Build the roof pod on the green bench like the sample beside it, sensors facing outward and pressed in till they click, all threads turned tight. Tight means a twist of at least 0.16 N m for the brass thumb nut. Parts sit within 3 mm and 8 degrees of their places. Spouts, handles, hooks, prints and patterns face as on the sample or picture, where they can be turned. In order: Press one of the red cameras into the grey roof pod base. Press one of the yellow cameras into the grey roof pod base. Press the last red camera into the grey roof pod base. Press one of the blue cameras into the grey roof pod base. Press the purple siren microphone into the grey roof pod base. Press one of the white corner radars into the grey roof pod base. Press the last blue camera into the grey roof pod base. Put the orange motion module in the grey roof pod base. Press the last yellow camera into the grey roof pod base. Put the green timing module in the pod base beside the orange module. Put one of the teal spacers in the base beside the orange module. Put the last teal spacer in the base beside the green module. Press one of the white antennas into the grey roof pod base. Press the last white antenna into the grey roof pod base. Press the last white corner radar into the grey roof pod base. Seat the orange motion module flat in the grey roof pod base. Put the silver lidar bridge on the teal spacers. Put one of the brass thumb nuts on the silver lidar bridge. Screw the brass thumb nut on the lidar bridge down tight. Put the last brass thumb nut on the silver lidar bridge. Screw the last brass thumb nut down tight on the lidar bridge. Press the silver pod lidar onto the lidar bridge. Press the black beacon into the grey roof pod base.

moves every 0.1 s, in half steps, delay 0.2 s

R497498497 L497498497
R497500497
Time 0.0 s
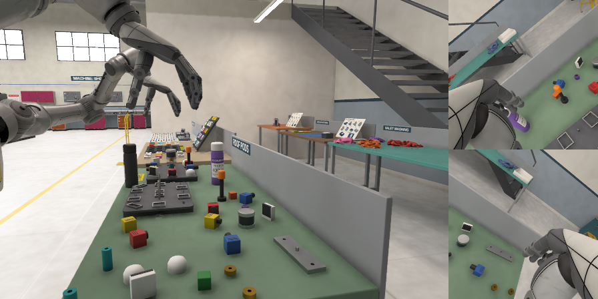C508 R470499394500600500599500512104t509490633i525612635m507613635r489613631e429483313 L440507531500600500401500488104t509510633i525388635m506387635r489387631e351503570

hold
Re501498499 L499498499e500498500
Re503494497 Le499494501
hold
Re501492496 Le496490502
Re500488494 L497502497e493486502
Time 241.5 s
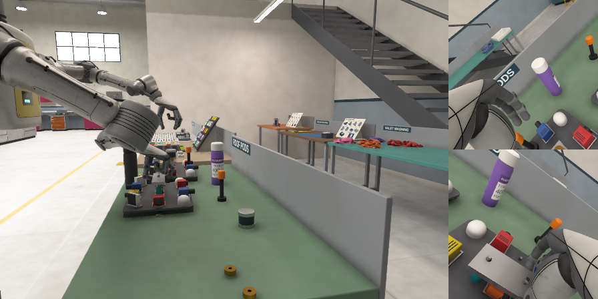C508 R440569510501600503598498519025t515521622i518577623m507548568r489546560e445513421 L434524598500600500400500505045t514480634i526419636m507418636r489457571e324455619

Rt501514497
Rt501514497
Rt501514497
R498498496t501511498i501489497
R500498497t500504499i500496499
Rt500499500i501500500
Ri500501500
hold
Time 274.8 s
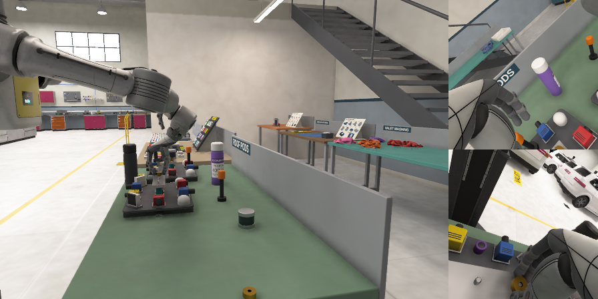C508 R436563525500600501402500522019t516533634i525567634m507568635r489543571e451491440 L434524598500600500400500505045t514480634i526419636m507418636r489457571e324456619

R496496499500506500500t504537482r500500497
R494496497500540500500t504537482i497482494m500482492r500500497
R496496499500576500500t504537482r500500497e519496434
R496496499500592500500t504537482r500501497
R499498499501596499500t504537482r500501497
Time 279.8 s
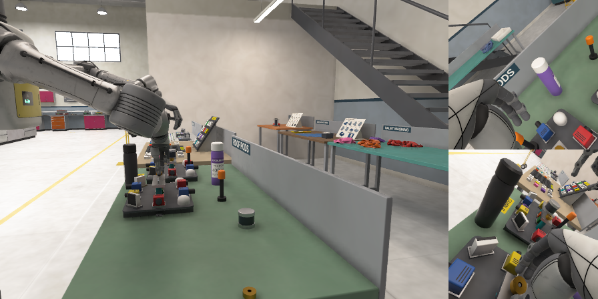C508 R436563526501600500488500599031t515527634i526574636m507574636r489544571e451503414 L434524598500600500400500505045t514480634i526419636m507418636r489457571e324456619

Rt500502500i500498500m500498500
R500500500500498503500t501506500i500495500m500494500
Rt501509500i500495500m500491500
R499498499t501505500i500494500m500494500
Rt500500499i500494500m500494500
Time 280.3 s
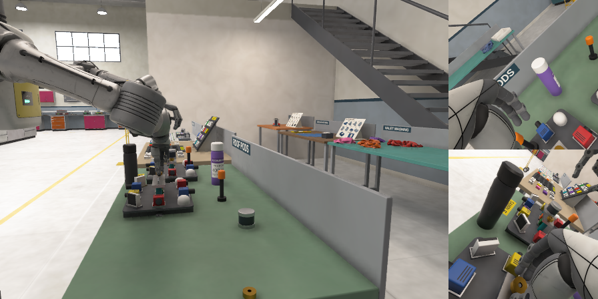C508 R436563526499600500487500599023t515530635i526570636m507569636r489544571e451502414 L434524598500600500400500505045t514480634i526419636m507418636r489457571e324456619

Rt501504499i500499500m500498499
Rt502520494i499493497m499491496r500500499
R498498496500504500500t504536486i497486494m499485492r500500497
R497498497500524500500t506545478i497481492m499480489
R497498500500546500500t506543479r500500497
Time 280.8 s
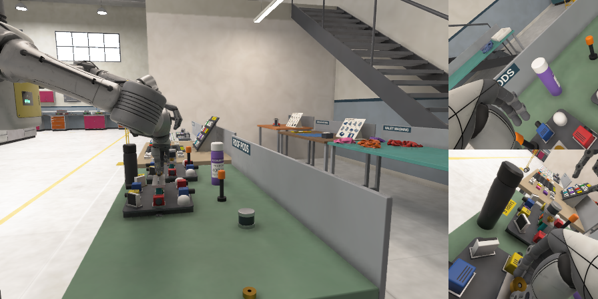C508 R436563526499600500487500599017t515532634i526566635m507565635r489544570e451502414 L434524598500600500400500505045t514480634i526419636m507418636r489457571e324456619

R496496499501556499500t505542479r500500497
R493496499501556499500t505541480i495483493r500500497
R494496500503536500500t505539482i495485494m493480490r500501497
R499496499500514500500t505535485i497488495m493481491r500501497
R501496499500504500500t504533487i498490496r500501497
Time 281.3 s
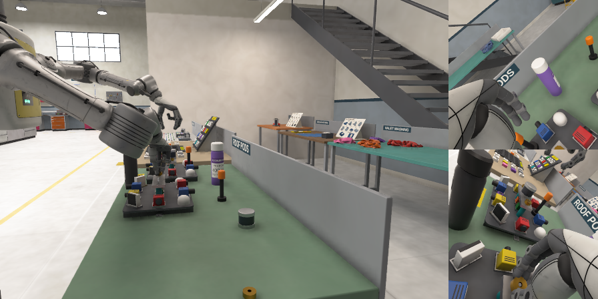C508 R436563526499600500527500596015t516534634i526563634m512567636r489544565e445514413 L434524598500600500400500505045t514480634i526419636m507418636r489457571e324455619

Rt504531487r500501497
R504496498501508499500t504532487
R504498498500540497500t504532487r500501499
R504496498500570500500t504533486r500501499
R503496500500554500500t504533486
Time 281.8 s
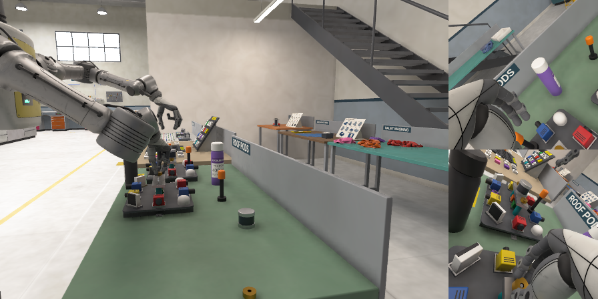C508 R436563526499600501539500592015t516534634i526563634m505566635r489546561e442519415 L434524598500600500400500505045t514480634i526419636m507418636r489457571e324456619

R504496498500524497500t504533486
Rt504534486m501481491
Rt503534486
R504496498500510500500t503533486
R504498498500542500500t503533486e480520531
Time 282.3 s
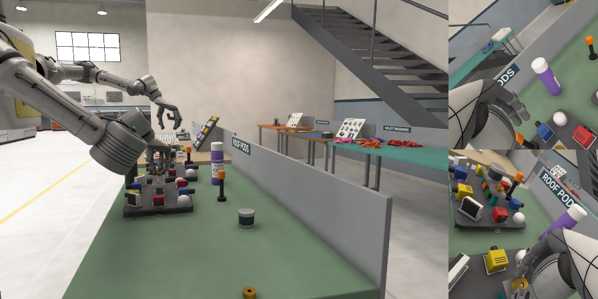C508 R436563526500600501560500580015t516534634i526562634m506567636r489546560e438525418 L434524598500600500400500505045t514480634i526419636m507418636r489457571e324456619

R504496498500570500500t503533487i497492497
R505496497500556497500t503532487
R507496493t502530488i498495498m499479490
Rt502529488i499497498
Rt502528489i499498499m498479490
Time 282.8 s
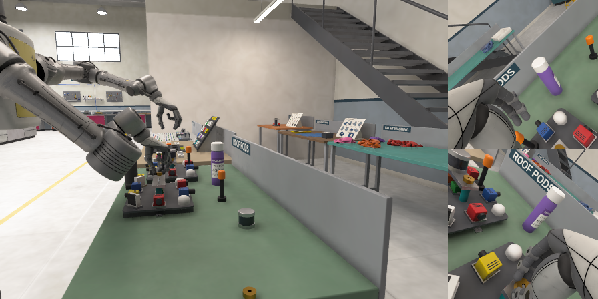C508 R435563527500600501583500556012t516536634i525559633m507569636r489546560e432530425 L434524599500600500400500505045t514480634i526419636m507418636r489457571e324456619

R507498493t501521493m497485494
R503498494500502500500t500507498i499499500m499495498
R500498497501500499500t500499500i499500500m501500500
R500498497i500501500m501500500
Rt500499500
Ri500502500m500500499
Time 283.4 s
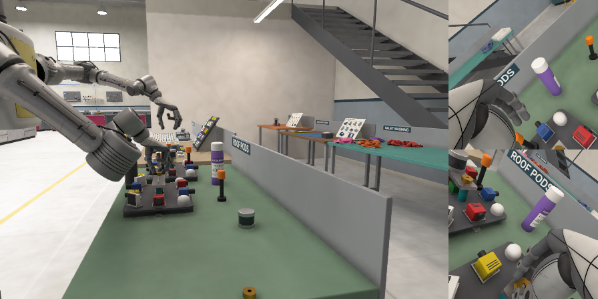C508 R435563527500600502583499556015t516534634i525560633m509571637r489546560e431531426 L434524598500600500400500505045t514480634i526419636m507418636r489457571e324456619

Rt500497499i500504500m500502499
Rt500497500i500507501r500499503
R503490494t499496500i500509501m499503499
R504478493t499494501i500513502m499504500r500499506
R516466479500498500500t499492500i500512501m499506500r500499506
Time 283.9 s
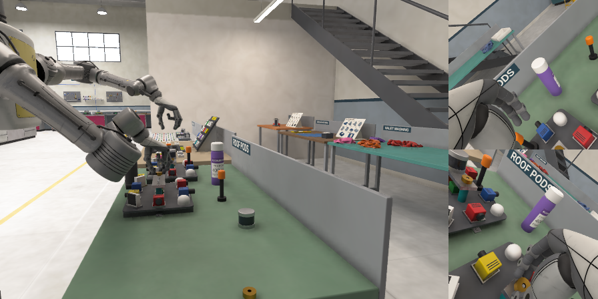C508 R435563527500600502583499555022t515531634i526566634m509573636r489546562e431531426 L434524598500600500400500505045t514480634i526419636m507418636r489457571e324456619

R532460459500496500500t499491500i500511501m499507500r500499506e529476462
R549470436500496500500i500506500r500499504e530474433
R562488421500494500500r500499503e525478412
R567502413500492500500e517478400
R566508411500492500500e510476399
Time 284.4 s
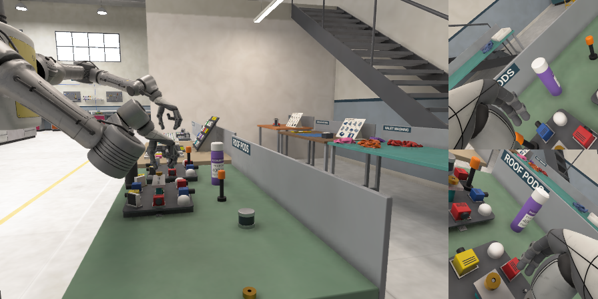C508 R446556514501600502581498558045t514520634i526582635m507582635r489544570e437526412 L434524598500600500400500505045t514480634i526419636m507418636r489457571e324456619

R566506411500494500500e506474401
R566506411500494500500e502470405
R564506410500494500500e498468407
R563506409500492500500e492464410
R560506406500492500500e488462411
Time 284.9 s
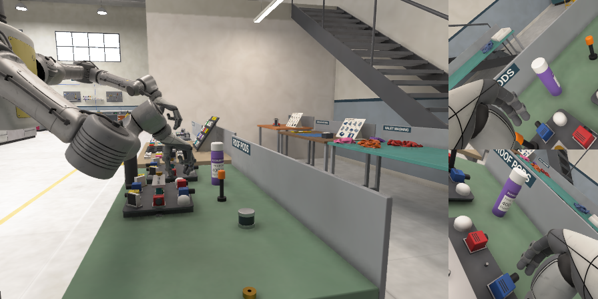C508 R462558493500600502578499563046t514520634i526582635m507582635r489543571e439520390 L434524598500600500400500505045t514480634i526419636m507418636r489457571e324456619

R558506405500494500500e485458417
R557508403500494500500
R554506403500494500500
R550506402500492500500
R548506401500492500500
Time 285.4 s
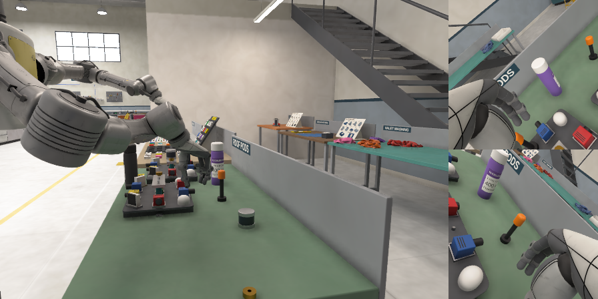C508 R479560468500600501573499568046t514520634i526582635m507582635r489543571e435509366 L434524598500600500400500505045t514480634i526419636m507418636r489457571e324455619

R548508398500494500500
R544508397500494500500
R541506397500492500500e485446457
R538506397500492500500e485442460
R535508395500494500500e487444467
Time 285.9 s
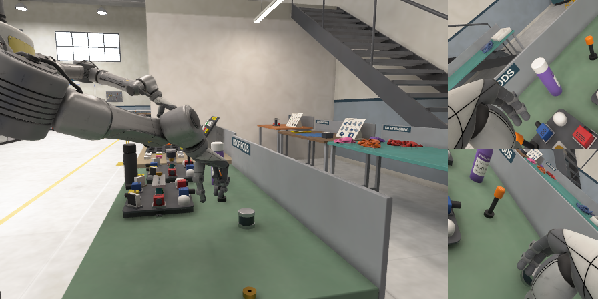C508 R493562439499600501567499574046t514520634i526582635m507582635r489543571e428493347 L434524598500600500400500505045t514480634i526419636m507418636r489457571e324456619

R532510395499494499500
R531510393499494499500
R528510394500494500500
R527510395500492500500
R525514394499492501500
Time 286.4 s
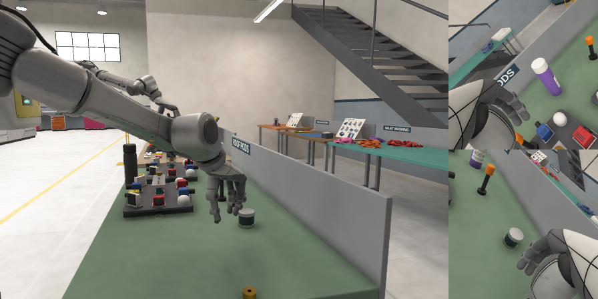C508 R502565410500600502562499578046t514520634i526582635m507582635r489543571e424480339 L434524598500600500400500505045t514480634i526419636m507418636r489457571e324456619

R522514394499494501500
R520516394499494499500
R519520401499492499500
R518522408499492501500
R513520428
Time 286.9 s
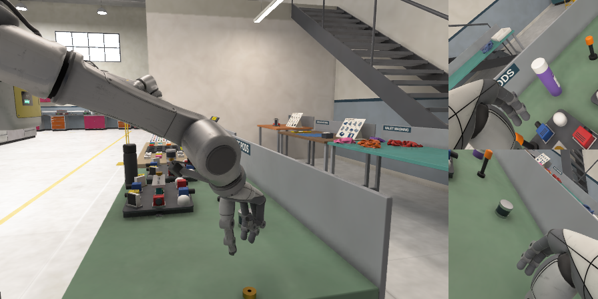C508 R508569384500600501558499582046t514520634i526582635m507582635r489543571e422479337 L434524598500600500400500505045t514480634i526419636m507418636r489457571e324456619

R507516456499498499500
R502510477499498499500
hold
hold
hold
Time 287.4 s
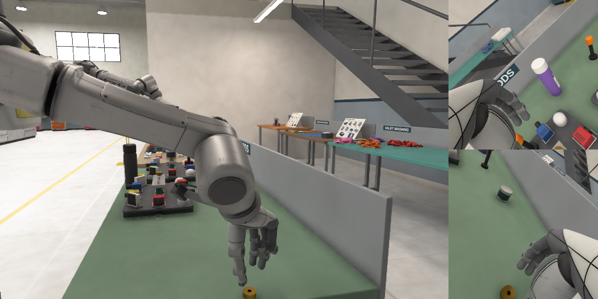C508 R511574371500600502555499584046t514520634i526582635m507582635r489543571e422486338 L434524598500600500400500505045t514480634i526419636m507418636r489457571e324456619

hold
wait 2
R497496503
hold
hold
R497500500t500501500
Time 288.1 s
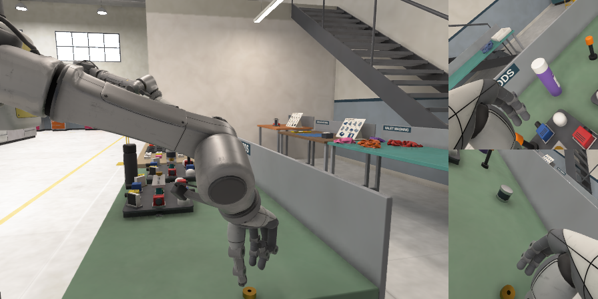C508 R511574371500600501555499584046t514520634i526582635m507582635r489543571e422486338 L434524598500600500400500505045t514480634i526419636m507418636r489457571e324456619

R499516501t501504500i500497500m500496500
R499532501497500500500t501507500i500493500m500492500
R499540501t502510500i500491500m500490500
R499538501t502510500i500490500m500489500e512524519
R499530499t501509500i500489500m500489500
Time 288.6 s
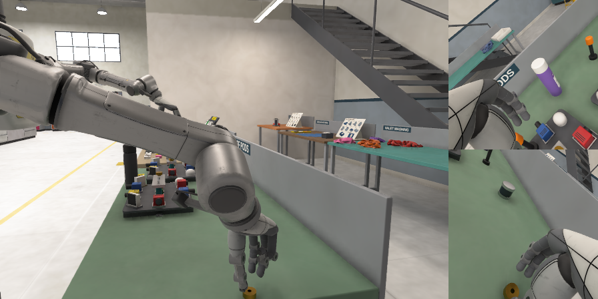C508 R511579371499600500555500584035t514525634i526577635m507576635r489543571e423488340 L434524598500600500400500505045t514480634i526419636m507418636r489457571e324456619

R499518499t501504500i500496500m500495500
R497508500t499495500i500496500m500500499
Rt500505499i499499500m499498499
Rt501507498i499498499m500497499r500500498
Rt501507498i499498499m500496499r500500497
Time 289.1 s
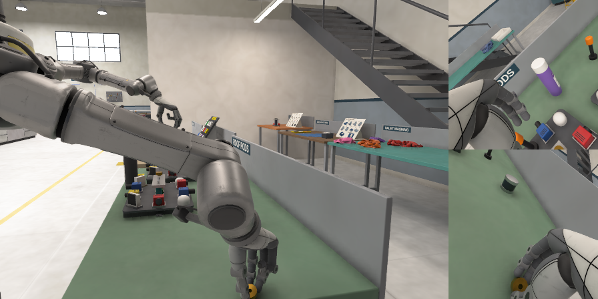C508 R511584371500600500555500584020t515531634i526567635m507567635r489543571e424492342 L434524598500600500400500505045t514480634i526419636m507418636r489457571e324456619

Rt500505499i500498499m500496499r500500497
Rt500505499i500497500m500495499r500500497
Rt500506499r500501497
Rt500508498i500497499m500495498r500500497
Rt500510498i500496499m499494498r500501497
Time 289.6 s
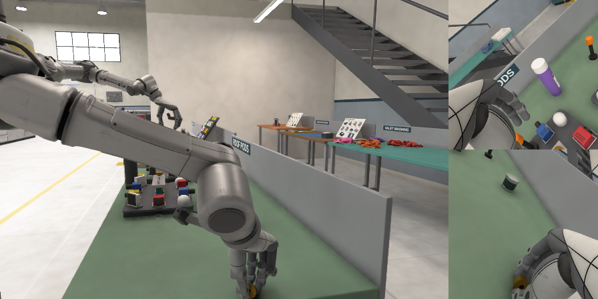C508 R511585371499600500555500584013t516535633i525564635m507564635r489544566e424492342 L434524598500600500400500505045t514480634i526419636m507418636r489457571e324456619

Rt500510497r500501497
Rt500510497r500501497
Rt500510497i499496499m500494498
R497496500t500511497r500501498
R496486504500498500500t500511497i499495499
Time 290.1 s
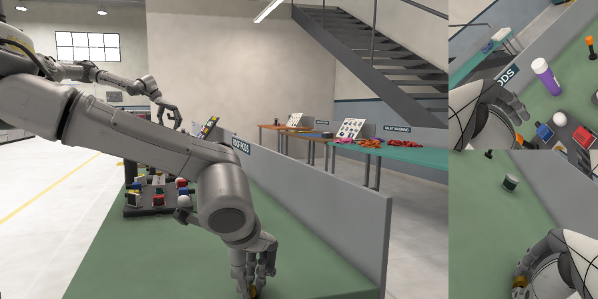C508 R511585371499600500555500584010t516537633i526563635m506563635r489545562e424492342 L434524598500600500400500505045t514480634i526419636m507418636r489457571e324456619

R492474512500496500500t500512497m500494498r500501499
R481464534500486500500t501513496i499495498m500493497
R466462556500476500500t501512496
R457464575500468500500t500511497i499496499m500494498e498478493
R451470585500464500500t500511497e506482500
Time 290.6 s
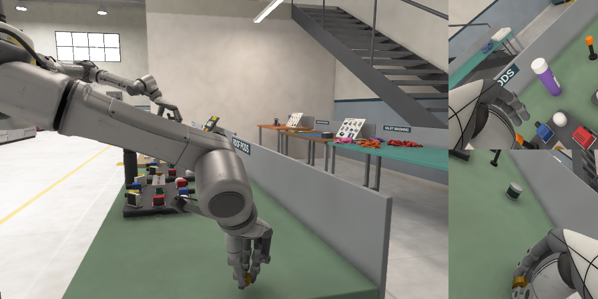C508 R508579378500600500546501589009t516536634i525562635m507562635r489546560e423488340 L434524598499600500400499505045t514480634i526419636m507418636r489457571e324456619

R450474589501462501500t500511497e509488505
R450474589501462501500t500509497i500497499m499495498e513494509
R450474589501462501500t500507498i500498499m499496498e513498512
R447474589501462501500t500505499i500499500m500497499r500500501e518500516
R447474589501462501500t500504499i500500499m500498499r500499502e524500521
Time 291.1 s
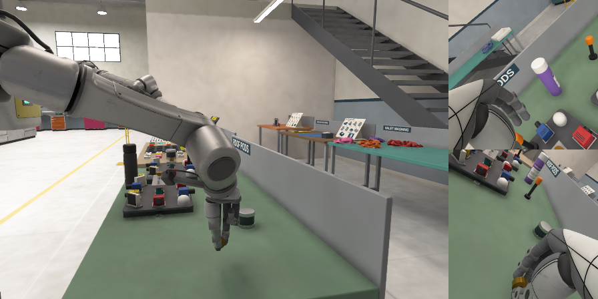C508 R495572401500600499514501599010t516536634i525562635m507562635r489546560e424484340 L434524598500600500400499505045t514480634i526419636m507418636r489457571e324456619

R448474591500462500500t500504499r500499503
R450474589500462500500t500504499i500500499r500499503
R450478589501462501500t500506498i500499500m500497499
R451478588501464501500t500510497i499497500m500495498
R450478589501464501500t501513496i499495499m500493497r500501498
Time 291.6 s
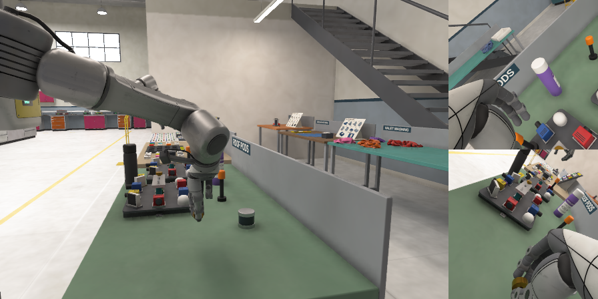C508 R482566423500600499481501598011t516535634i526563634m507562635r489545564e429484344 L434524598500600500400499505045t514480634i526419636m507418636r489457571e324456619

R450478589501462501500t500512496r500501497e540512552
R450480589500462500500t500511497m499494498e543512560
R448482588500462500500t500510497r500501498e542516564
R448482588501464501500t500509497i499497499e541516569
R448484588501464501500t500508498m500495498
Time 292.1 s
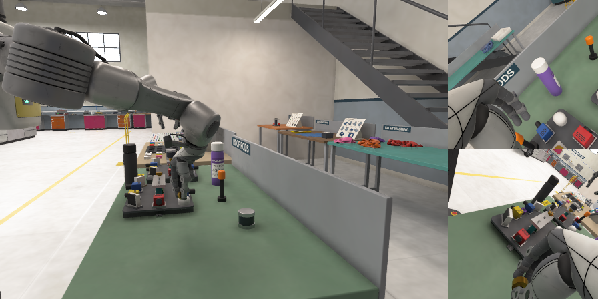C508 R469561447500600499449501586009t516537634i525562635m507562635r489546561e438487356 L434524598500600500400499505045t514480634i526419636m507418636r489457571e324456619

R450484586500462500500t500507498i500498499m500496498
R450486586500462500500t500507498
R450486586501464501500t500506498i500499500m500497499r500499501
R450488586501464501500t500507498
R450490586500464500500t500508498i499498500m500496499e528504603
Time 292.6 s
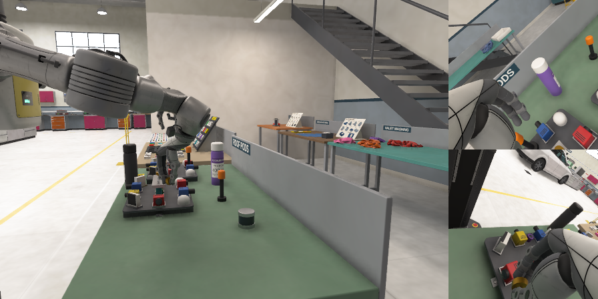C508 R454557473500600500420500560010t516536634i526562635m507562635r489547561e449492380 L434524598499600500400499505045t514480634i526419636m507418636r489457571e324456619

R452494581500466500500t500508498m500496498
R459498570500470500500t500506498
R470504548503478500500t499505499i500498499
R482508527503486500500t499504499i500499499m500497499r500500501
R491506510t499504499m500498499r500499502
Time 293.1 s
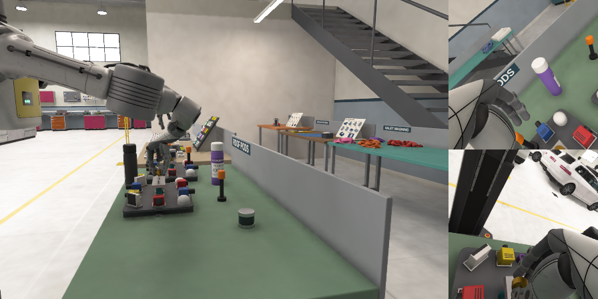C508 R443556493500600499407500536010t516536634i525562635m507562635r489546561e454494401 L434524598500600500400500505045t514480634i526419636m507418636r489457571e324456619

Rt500505498r500499503
Rt500507498i500499500m500497499
Rt500509498i500498500m500496499r500501500
Rt500512497i499496499m499494498r500501498
Rt500512497i499495499m499493497r500501497
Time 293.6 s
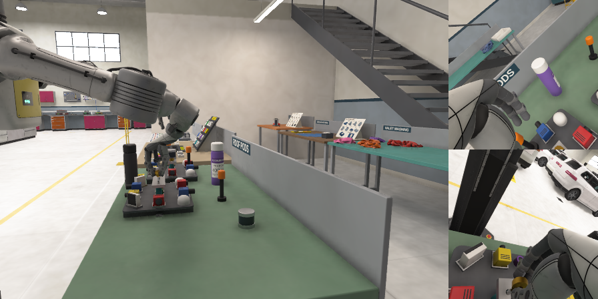C508 R442558495500600500405500532010t516536634i525563635m507562636r489545564e454495406 L434524598500600500400500505045t514480634i526419636m507418636r489457571e324456619

R500498494t500509497
Rt499506498i500497499m500495498
Rt499504499i500498499m500496499
Rt499504499i500499500m500497499r500499502
Rt499503499i500499500m500498499r500499503
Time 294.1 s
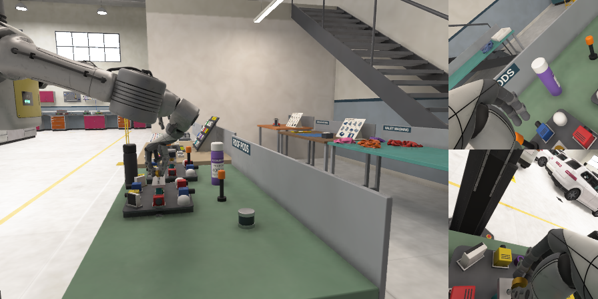C508 R442558495500600500405500532010t516536634i525562635m507561635r489546561e454495405 L434524598500600500400500505045t514480634i526419636m507418636r489457571e324456619

Rt499503499i500500499r500499504
R501494493t499502499i500500499r500499504
R508488485t500503499r500499503
R522488466503500500500t500505499i500499500r500499502
R538496443506498500500t500510498i499497500m500496499r500500499
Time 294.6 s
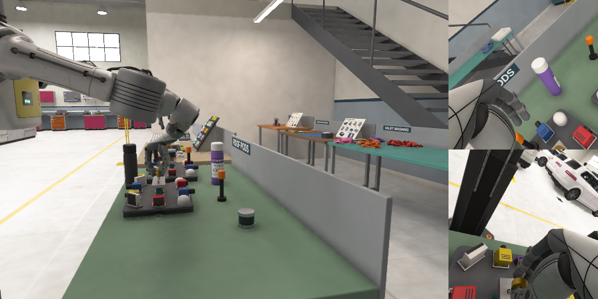C508 R443557494500600500405500532011t516535634i526562635m507561635r489544567e454494404 L434524598500600500400500505045t514480634i526419636m507418636r489457571e324456619

R551506425508500500500t500507498m500497499r500501498
R559516416511500499500t500506498r500501497e488498433
R560526412510500498500t499505499i500498499
R560530412508500500500t499504499
R558534415508500500500t499504499
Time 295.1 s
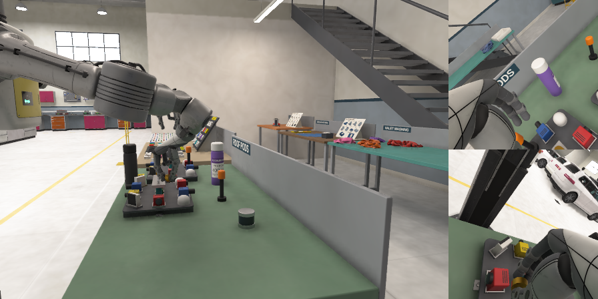C508 R455559477500600508405498532010t516536634i525562635m507562636r489545565e452494391 L434524598500600500400500505045t514480634i526419636m507418636r489457571e324456619

R559538416508500500500t499503499i500499500m500498499r500500501
R559542416508500500500t499503499i500500501r500500502
R556548419508500500500t499503499r500499503e489512482
R552550423507500498500t499502500
R547550432507500498500i500499499m500499499r500499502
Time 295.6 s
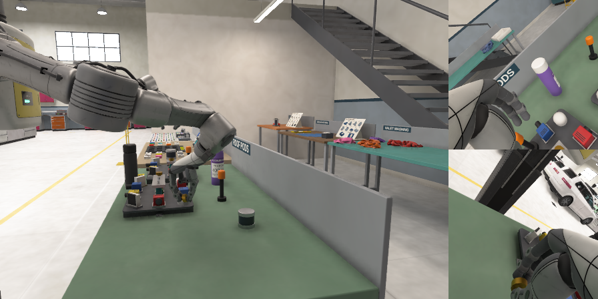C508 R473571453500599517405494531011t516535634i526562636m507561635r489544566e446497376 L434524598500600500400500505045t514480634i526419636m507418636r489457571e324456619

R534546450505500497500i500500499
R520538469503500497500r500500502
R509526484m500499500
R503518494t500502499
R499512499
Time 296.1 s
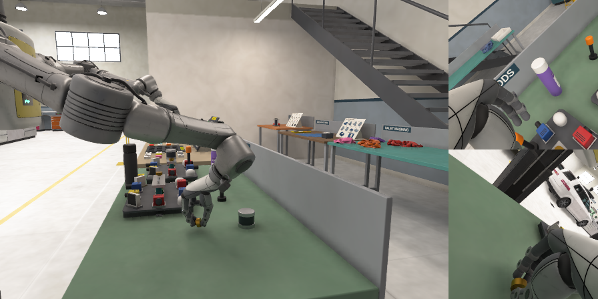C508 R482582442500598522405494531011t516535635i526563635m507562635r489544569e444502376 L434524598500600500400500505045t514480634i526419636m507418636r489457571e324456619

R497508500i500499500
R497506500m500499500
Rt500502500
R499500499
hold
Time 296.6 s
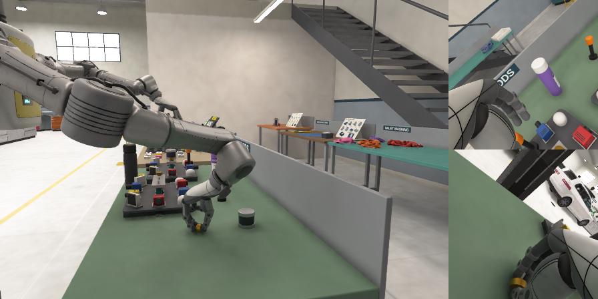C508 R482584442501598521405494531010t516536634i526562635m507561635r489544569e444503377 L434524598500600500400500505045t514480634i526419636m507418636r489457571e324455619

hold
R499500499501500501500t500501500
Rt500499500
R499500499501502501500i500501500m500501500
R499498499t500499500
R497494500496498502500t500498500i500502500m500502500
R497492500490494499500t500498500i500502500m500502500
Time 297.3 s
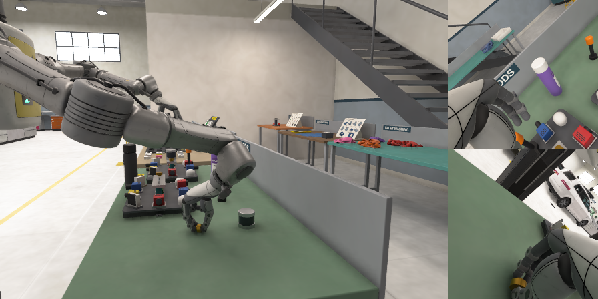C508 R482584442500598522405493531010t516536634i526563635m507561635r489544569e444504378 L434524598500600500400500505045t514480634i526419636m507418636r489457571e324456619

R496490502487494499500t499495500i500506500m500506500
R492490500486494501500t499493500i500508500m500510500r500500501
R492492500484492499500t498490500i500510500m500512500
R493494502483492498500t498490500i500511500m500512500r500500501e516488527
R493496502483492498500i500508500m500509500r500500501
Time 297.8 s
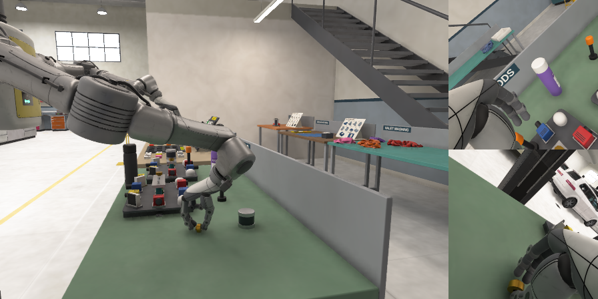C508 R481583442499599514404495528022t515530634i526569635m507568635r489544570e445502380 L434524598500600500400500505045t514480634i526419636m507418636r489457571e324456619

R494496500484494499500i500505500
R494498500492496500500t500499500
hold
hold
hold
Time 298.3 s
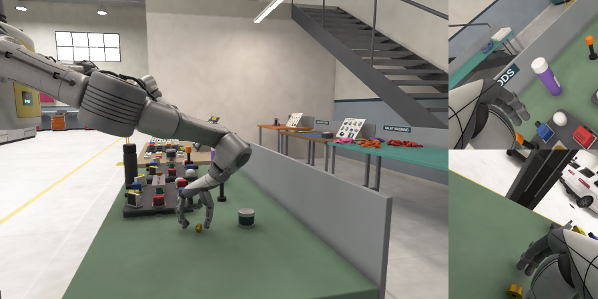C508 R480582442500600500403500522044t514521634i526581635m507581635r489544571e448500384 L434524598500600500400500505045t514480634i526419636m507418636r489457571e324455619

hold
hold
R497500500
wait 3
R493496496
R486494495
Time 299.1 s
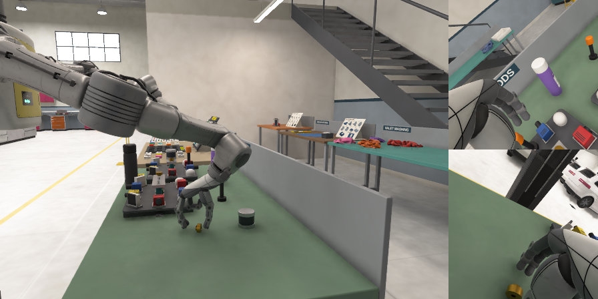C508 R480582442500600500403500522044t514521634i526581635m507581635r489544571e448500385 L434524598500600500400500505045t514480634i526419636m507418636r489457571e324455619

R484496497
R486498498
R487500499
R489500501
R492498500
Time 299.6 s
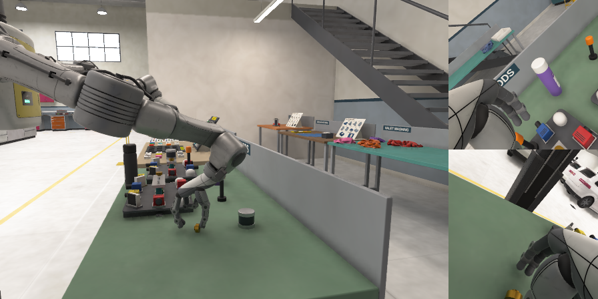C508 R476582442500600500402500522044t514520634i526581635m507581635r489544571e447500382 L434524598500600500400500505045t514480634i526419636m507418636r489457571e324455619

R493498499
hold
hold
hold
R494496500
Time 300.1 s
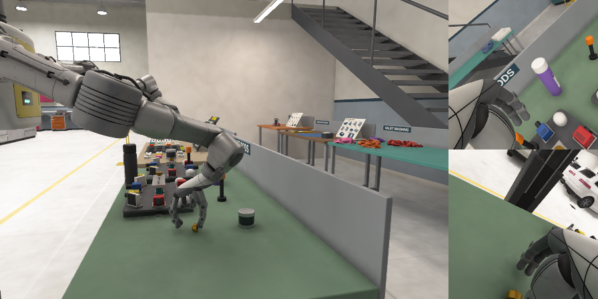C508 R475582442500600500402500522044t514520634i526581635m507581635r489544571e447500381 L434524598500600500400500505045t514480634i526419636m507418636r489457571e324455619

R492494500
R490492499
R490492499
R489492501
R489492501
